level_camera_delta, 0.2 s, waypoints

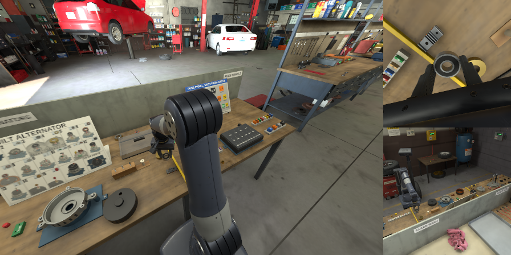R -141 561 449, 1 100 1, -100 1 0, 46. Base. Camera 650, 0 63 78, 100 0 0

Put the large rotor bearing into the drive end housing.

R450500470500500501490 B501500500
